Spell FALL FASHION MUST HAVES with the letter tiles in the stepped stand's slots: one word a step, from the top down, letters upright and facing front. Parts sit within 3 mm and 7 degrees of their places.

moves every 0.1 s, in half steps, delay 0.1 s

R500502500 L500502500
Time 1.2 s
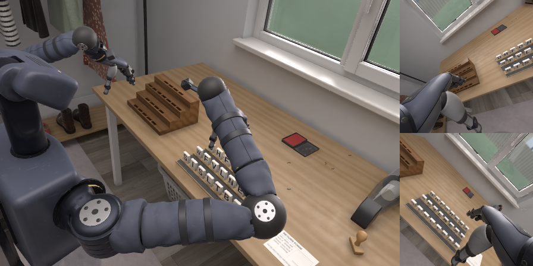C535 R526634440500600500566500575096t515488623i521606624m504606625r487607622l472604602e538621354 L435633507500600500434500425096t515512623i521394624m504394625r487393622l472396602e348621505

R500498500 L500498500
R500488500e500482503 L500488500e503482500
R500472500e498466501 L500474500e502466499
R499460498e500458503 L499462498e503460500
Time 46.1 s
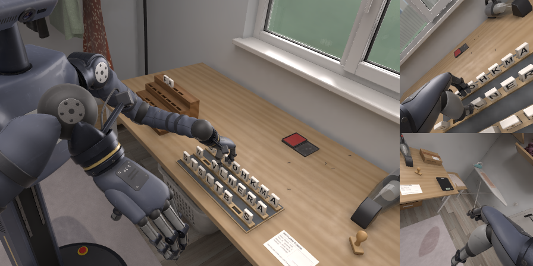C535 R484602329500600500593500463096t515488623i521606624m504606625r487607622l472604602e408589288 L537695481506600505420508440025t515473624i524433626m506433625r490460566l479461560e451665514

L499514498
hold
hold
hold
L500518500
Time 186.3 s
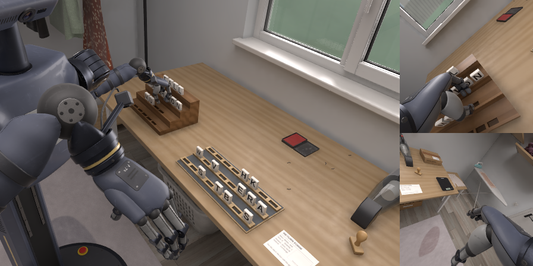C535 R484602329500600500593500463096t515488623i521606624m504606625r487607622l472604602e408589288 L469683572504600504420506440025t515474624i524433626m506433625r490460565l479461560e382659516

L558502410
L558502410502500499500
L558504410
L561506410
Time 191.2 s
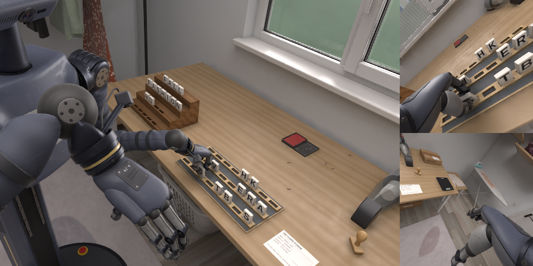C535 R484602329500600500593500463096t515488623i521606624m504606625r487607622l472604602e408589288 L515705481507600505420508441007t515466624i524444625m507443625r490460560l479461554e418683491

L500466500
L500448500t502485495r500499498l500499499
L496438511
L493440529
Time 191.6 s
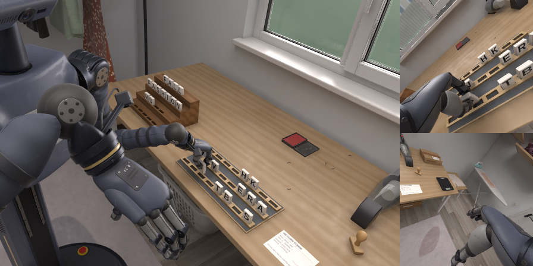C535 R484602329500600500593500463096t515488623i521606624m504606625r487607622l472604602e408589288 L515697481507600505420508441007t515466624i524444625m507443625r491460558l479461553e421683491

L485452555m499507497r499499499l500499499e510488538
L477468583e484484551
L469484599500500503500e464480552
L467492603r500498499l500499500e456478548
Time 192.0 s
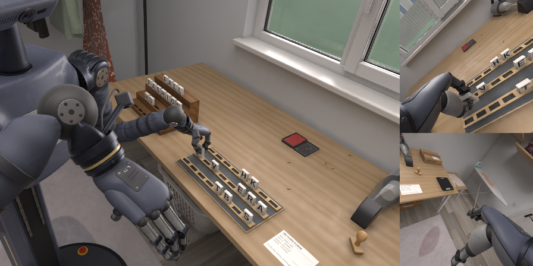C535 R484602329500600500593500463096t515488623i521606624m504606625r487607622l472604602e408589288 L512686492507600505420508441007t515465624i524444625m506443625r490459556l478459551e422681498

L466496604503500503500
L463496604505500503500
L460496601505500503500
L456498599504500505500
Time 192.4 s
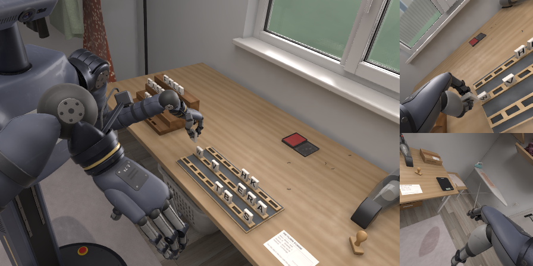C535 R484602329500600500593500463096t515488623i521606624m504606625r487607622l472604602e408589288 L505685515504600506420507441007t515465624i524444625m506443625r490457556l478458551e411676507

L449498597505498506500
L445498595505498506500
L444498593505500506500
L443498592508500507500
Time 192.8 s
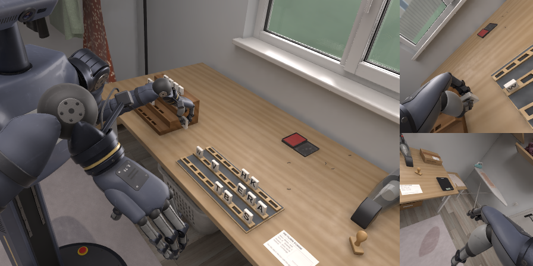C535 R484602329500600500593500463096t515488623i521606624m504606625r487607622l472604602e408589288 L494684536500600509420505441007t515465624i524444625m506443625r490457556l478458551e401670513

L439500590508498507500
L438502588505498506500e454466519
L438502588505500506500e457464519
L435502588505500506500e462468513
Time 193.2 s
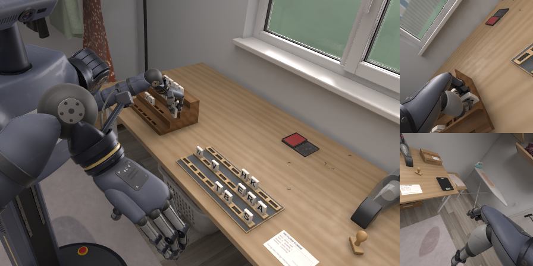C535 R484602329500600500593500463096t515488623i521606624m504606625r487607622l472604602e408589288 L481683556495599513420504440007t515465624i524444625m506443625r490457556l478458551e391664516

L434502587504500505500
L434502587504500505500
L439504580
L450510568
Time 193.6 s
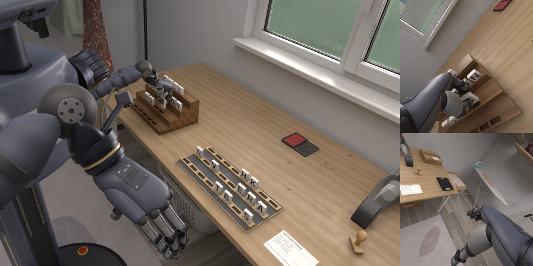C535 R484602329500600500593500463096t515488623i521606624m504606625r487607622l472604602e408589288 L467683576492598516419502441007t515465624i524444625m506443625r490457556l478458551e383658518

L463516550503500500500
L477520532
L488520514
L495518504
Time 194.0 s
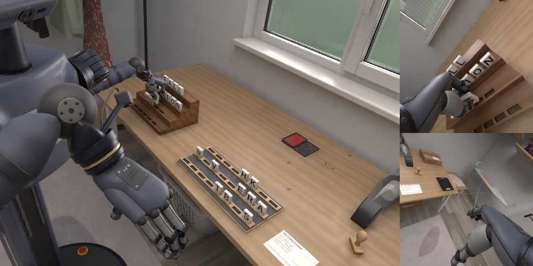C535 R484602329500600500593500463096t515488623i521606624m504606625r487607622l472604602e408589288 L459686587491598517419503441007t515465624i524444625m506443625r490457556l478458551e380655519

L500514500
Lt503486495m499506497
hold
hold
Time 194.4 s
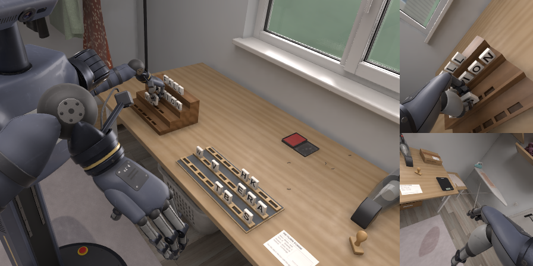C535 R484602329500600500593500463096t515488623i521606624m504606625r487607622l472604602e408589288 L458688588491598517419503441007t515465624i524444626m506443625r490457556l478458551e380656518

hold
L500502500498500501500
hold
hold
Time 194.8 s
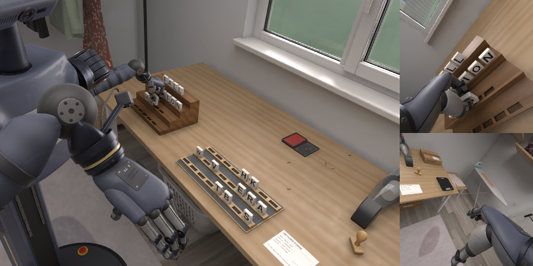C535 R484602329500600500593500463096t515488623i521606624m504606625r487607622l472604602e408589288 L458688588491598517419502441007t516466624i524444626m506443625r490457556l478458551e381656518

hold
L503514503499500498500
L507524505495500497500
L507524505
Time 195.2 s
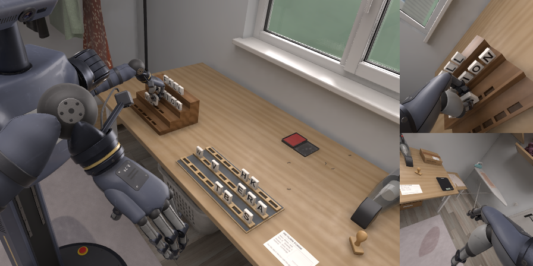C535 R484602329500600500593500463096t515488623i521606624m504606625r487607622l472604602e408589288 L458689588491598516419502441007t516466624i524444626m506443625r490457556l478458551e381656519

L504518505
L503514503
L503512500
L502510499
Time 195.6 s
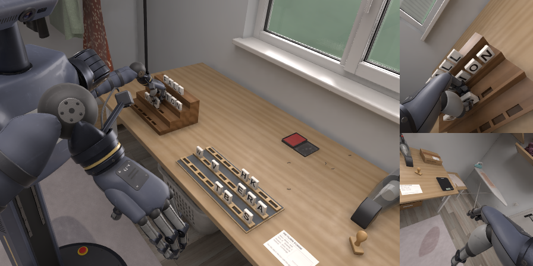C535 R484602329500600500593500463096t515488623i521606624m504606625r487607622l472604602e408589288 L459693589492599514419502441007t516466624i524444626m506443625r490457556l478458551e382657519

L502510499
L498510501497500497500
L495512504492500493500
L494514505486500488500t501486496i498509497m500505499
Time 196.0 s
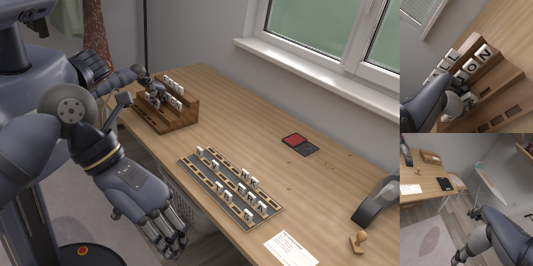C535 R484602329500600500593500463096t515488623i521606624m504606625r487607622l472604602e408589288 L460695589493599513419502441007t516466624i524444626m506443625r490457556l478458551e383658518

L493514508482500487500
L493514508484500487500
L497512505488500492500
L497508503493500495500
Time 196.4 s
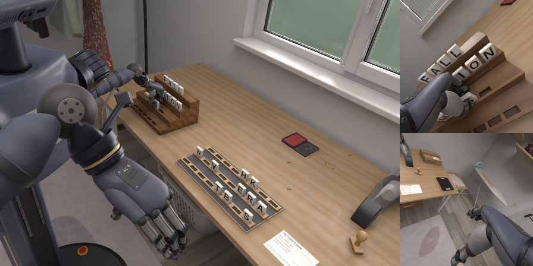C535 R484602329500600500593500463096t515488623i521606624m504606625r487607622l472604602e408589288 L459697590502600502420502441007t515465624i524443626m506443626r490457556l478458551e383658519

hold
hold
hold
Lt501493498i499505498m500503498
Lt500499500i500499500m500501500
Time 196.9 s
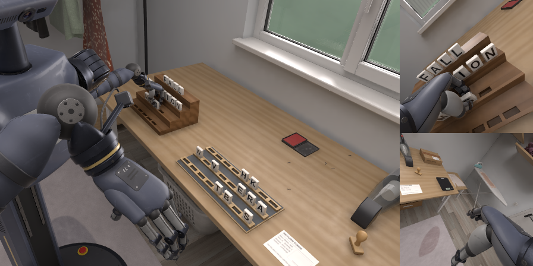C535 R484602329500600500593500463096t515488623i521606624m504606625r487607622l472604602e408589288 L459698590504600499420503441007t515466624i524443626m506443626r490457556l478458551e384658519

Lt500501500i500498500m500498500
Lt500503500i500497500m500497500
Lt500504500i500497500m500496500
Lt500505500i500494500m500494500r500501502l500501501
Lt500502500i500496500m500493500r500503503l500500503
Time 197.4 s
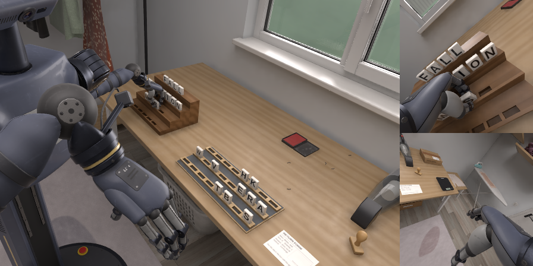C535 R484602329500600500593500463096t515488623i521606624m504606625r487607622l472604602e408589288 L458698590504600499420502441015t515469625i524440626m506440626r490457556l478458551e384658519

Lr500502506l500501504
Lt500499500m500494500r500501504
Lm500494501l501502505
L504494502t500501500i500498500m501491501r500500502l501502503
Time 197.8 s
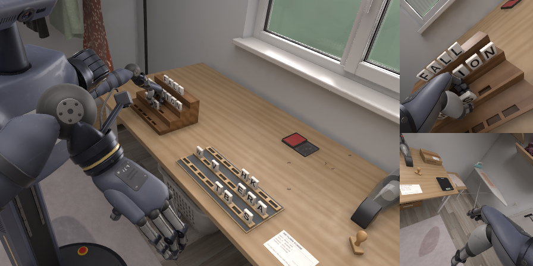C535 R484602329500600500593500463096t515488623i521606624m504606625r487607622l472604602e408589288 L458698590504600499420503440018t515471625i524436626m506439624r490460561l478459555e383658518

L504478502r500500502l501501503
L506458501m501492501r500500502
L508442494r500500502
L518442478m500496501r500500502l500500501
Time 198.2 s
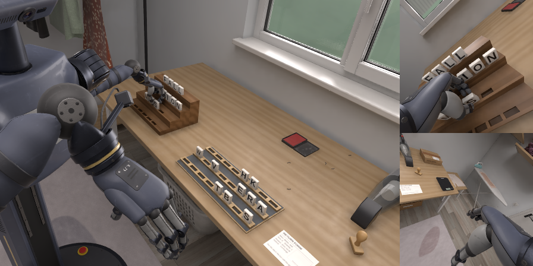C535 R484602329500600500593500463096t515488623i521606624m504606625r487607622l472604602e408589288 L459692589504600499420503440024t515472625i524434626m507432625r490460564l479461559e382656519

L531458452m500501501r500500502
L543478429t500502500i500499500m499503500
L554494413
L557500408500500500500m500502499
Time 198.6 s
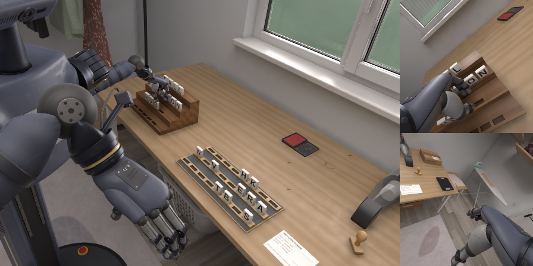C535 R484602329500600500593500463096t515488623i521606624m504606625r487607622l472604602e408589288 L466684578504600500420503441025t515472624i524434626m506431626r490460566l479461560e382656519

L557502408
L557502408m500501500
L559502407502500499500
L559504407
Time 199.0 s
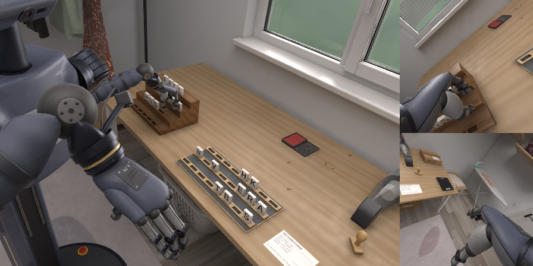C535 R484602329500600500593500463096t515488623i521606624m504606625r487607622l472604602e408589288 L478683558504600500420503440025t515473624i524433626m506433625r490460566l479461560e385661516

L560506408
L562506412500502500500
L566506413502502499500
L566508413502500499500
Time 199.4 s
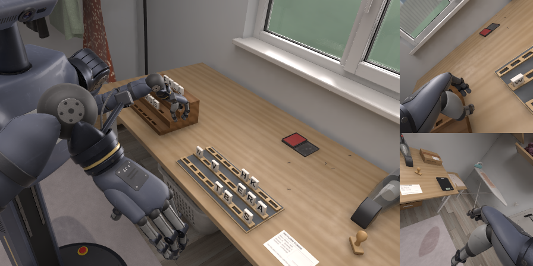C535 R484602329500600500593500463096t515488623i521606624m504606625r487607622l472604602e408589288 L491684538504600501420504441025t515473624i524433626m506433625r490460566l479461560e393667514

L565510412
L562510412502500499500
L558512410
L555512405
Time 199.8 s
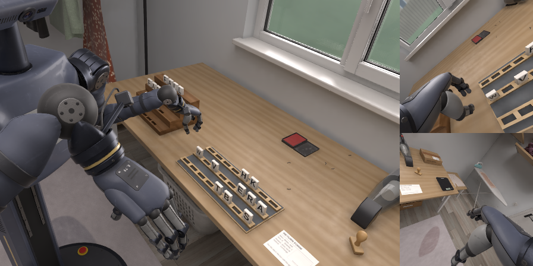C535 R484602329500600500593500463096t515488623i521606624m504606625r487607622l472604602e408589288 L505686519505600503420506440025t515473624i524433626m506433625r490460566l479461560e408673511

L551510403502500499500
L548510403
L544512401
L542512399e567514456
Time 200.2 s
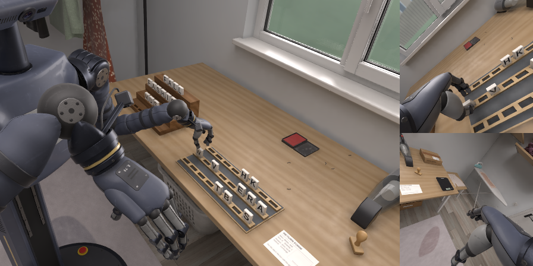C535 R484602329500600500593500463096t515488623i521606624m504606625r487607622l472604602e408589288 L516688498506600504420507440025t515473624i524433626m506433625r490460566l479461560e422678504

L542510399
L541510401502500499500
L540512399
L536514407
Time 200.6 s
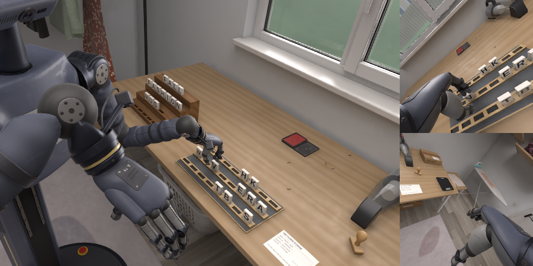C535 R484602329500600500593500463096t515488623i521606624m504606625r487607622l472604602e408589288 L525690476506600505420508440025t515474624i524433626m506433625r490460566l479461560e435681492

L531518424
L523522446
L513524469
L504524486
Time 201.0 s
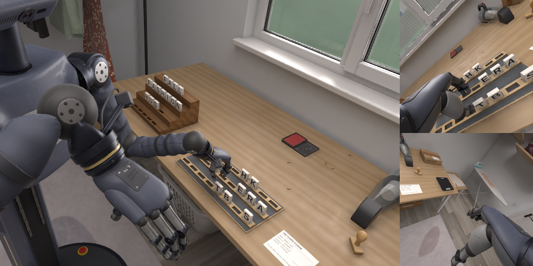C535 R484602329500600500593500463096t515488623i521606624m504606625r487607622l472604602e408589288 L531693461506600505420508440025t515474624i524433626m506433625r490460566l479461560e443681481

L502520496
L500514500
hold
hold
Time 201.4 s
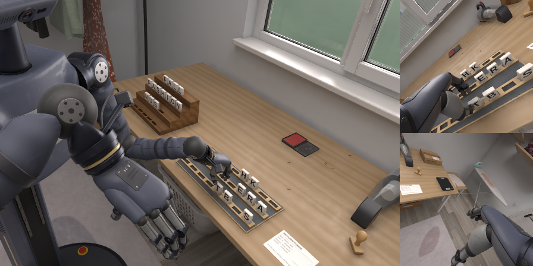C535 R484602329500600500593500463096t515488623i521606624m504606625r487607622l472604602e408589288 L531697460506600505420508440025t515474624i524433626m506433625r490460566l479461560e442682480

hold
L499518498
L499534498e493500508
L498544501
L498544501t500497500i500503500m500503500
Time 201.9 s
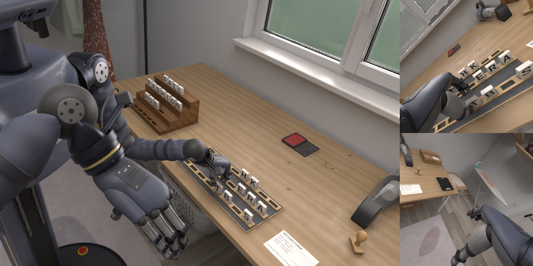C535 R484602329500600500593500463096t515488623i521606624m504606625r487607622l472604602e408589288 L531700459506600505420508440025t515474624i524433626m506433625r490460566l479461560e441682480

L498534501t501495499i500504499m500502499
L500522500t500497500i500502500m500502500
L500512500t500495499i500503499m500502499l500500499
Lt500501500i500499500m500499500l501500500
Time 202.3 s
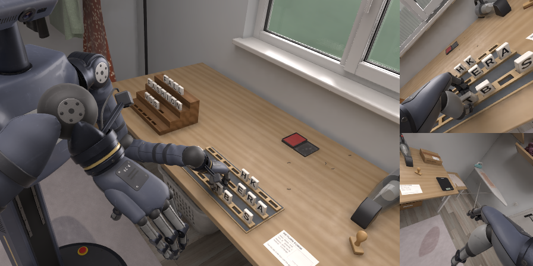C535 R484602329500600500593500463096t515488623i521606624m504606625r487607622l472604602e408589288 L531707460506600505420508440019t515470624i524437625m506435625r490460566l479461560e439682481

Lt500501500m500501500
Lt500498501i500504501m500504501
Li500504500
Lt500496500i500506500m500505500
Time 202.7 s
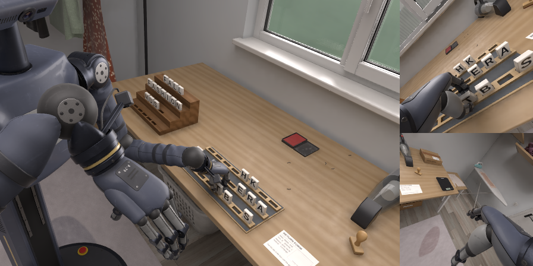C535 R484602329500600500593500463096t515488623i521606624m504606625r487607622l472604602e408589288 L531707460506600505420508440015t515468625i524438626m506438626r490460566l479461560e439682481

Lt500494500i500507500m500506500
Lm500506500
Lt500498499i499502499m500501499
L500504500t501492497i499504498m500502498r500500499l500500499
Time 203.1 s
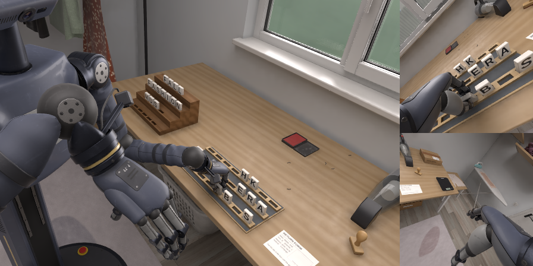C535 R484602329500600500593500463096t515488623i521606624m504606625r487607622l472604602e408589288 L531707460507600505420508440009t515466626i524443627m506443626r490460566l479461560e439682481

Lt501486495i498506497m500504497r500500497l500500497
Lt501484495i499507497m500506497
Li498508497r500500497l501500497
L500500500m499507497r500500497l501500498
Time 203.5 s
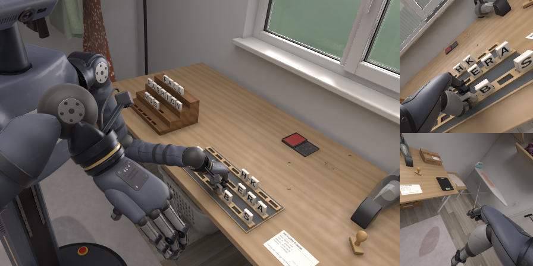C535 R484602329500600500593500463096t515488623i521606624m504606625r487607622l472604602e408589288 L531707460506600505420508440007t515465624i524443626m507442625r490460563l479461557e439682481

L500496500l500500498
L500490500r500500497l500500498
L500486500
L500482500t502485495r500499497l500499498
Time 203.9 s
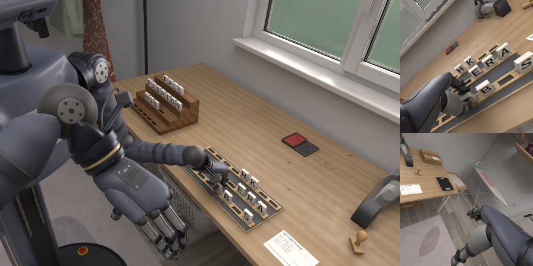C535 R484602329500600500593500463096t515488623i521606624m504606625r487607622l472604602e408589288 L531706460506600504420508440007t515465624i523443626m506442625r491460560l479461554e439682481

L500478500
L500466500
L501448502r499499498l500499499
L496438511
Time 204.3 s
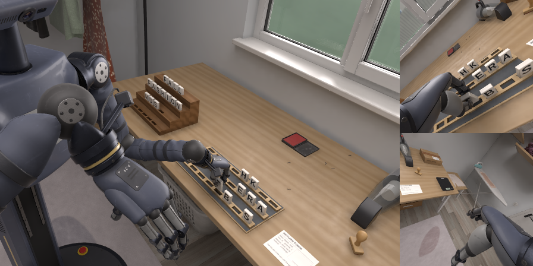C535 R484602329500600500593500463096t515488623i521606624m504606625r487607622l472604602e408589288 L531699460506600504420508440007t515465624i523443626m506442625r491459558l479460553e441682480

L487440528
L476452553r500498499l500499499e500494538
L464470580
L457486596
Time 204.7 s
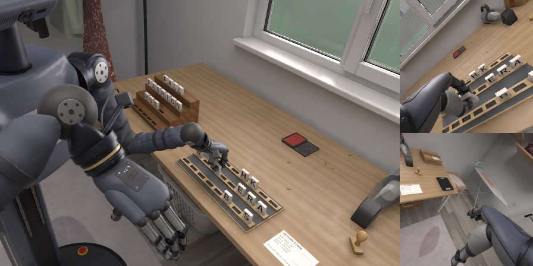C535 R484602329500600500593500463096t515488623i521606624m504606625r487607622l472604602e408589288 L527687468507600504420508440007t515465624i523443626m506442625r490458556l478458551e443681484

L453494602501500502500
L453498602
L455498600503500503500
L454498599504500505500
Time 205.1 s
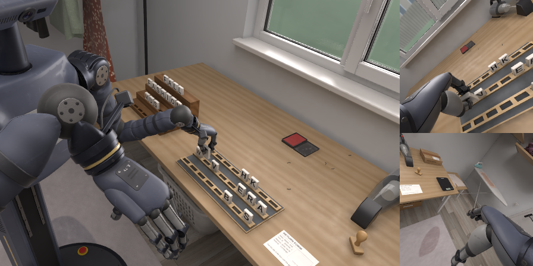C535 R484602329500600500593500463096t515488623i521606624m504606625r487607622l472604602e408589288 L517685490506600505420508441007t515465624i523443626m506442625r490457556l478458551e431680498

L452498600504500505500
L453498602504500505500e442476549
L455498600505500506500e447472545
L454498599506500508500e448474537
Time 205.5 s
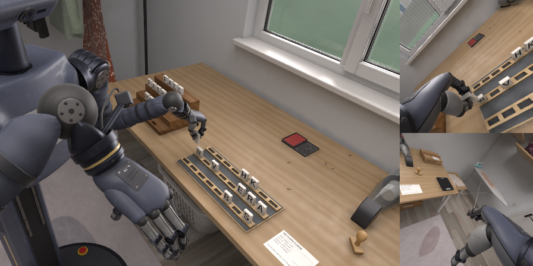C535 R484602329500600500593500463096t515488623i521606624m504606625r487607622l472604602e408589288 L507684512502600507420506441007t515465624i523443626m506442625r490457556l478458551e417676508

L451500598505498506500e447474530
L448500598505498506500
L445500595505500506500
L443500595507500505500
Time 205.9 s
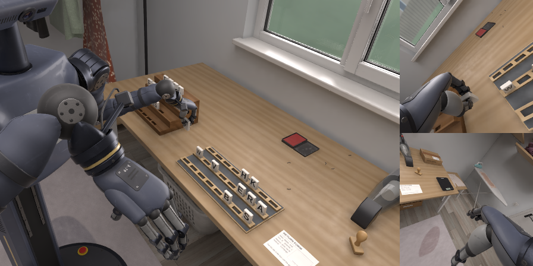C535 R484602329500600500593500463096t515488623i521606624m504606625r487607622l472604602e408589288 L496684533497599511420504441007t515465624i523443626m506442625r490457556l478458551e405670515

L439500593507500505500
L437500591505500506500
L436500590505500506500
L436502590504498505500
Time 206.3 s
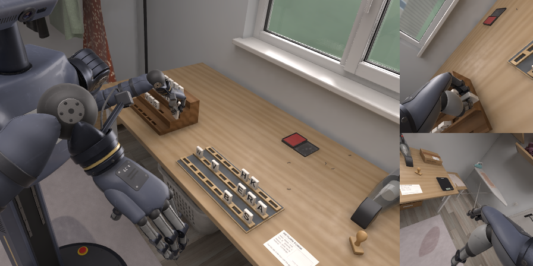C535 R484602329500600500593500463096t515488623i521606624m504606625r487607622l472604602e408589288 L483683554493599514419503441007t515465624i523443626m506442625r490457556l478458551e394664517

L435504588503498503500
L437506581503500503500
L445508569
L462514551
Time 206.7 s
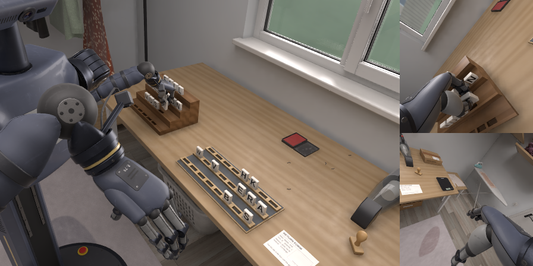C535 R484602329500600500593500463096t515488623i521606624m504606625r487607622l472604602e408589288 L470683572490598516419502441007t515465624i523443626m506442625r490457556l478458551e385659518

L477520532
L487522516
L497520505
L500514500
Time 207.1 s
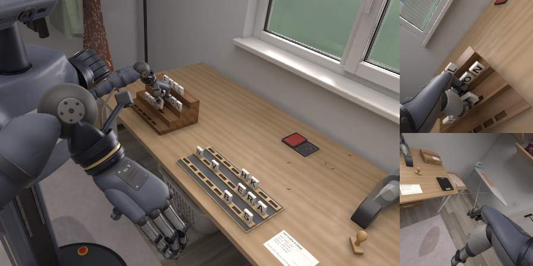C535 R484602329500600500593500463096t515488623i521606624m504606625r487607622l472604602e408589288 L465687578490598516419502441007t515465624i523443626m506442625r490457556l478458551e382658518

hold
hold
hold
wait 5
L505514503498498501500
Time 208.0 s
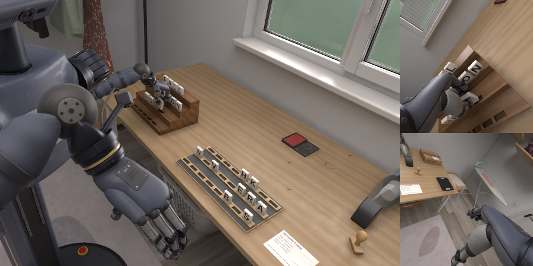C535 R484602329500600500593500463096t515488623i521606624m504606625r487607622l472604602e408589288 L465688578490598516419502441007t515465624i523443626m506442625r490457556l478458551e382658517

L508524507497496503500
L507524505
L505520503
L503516503
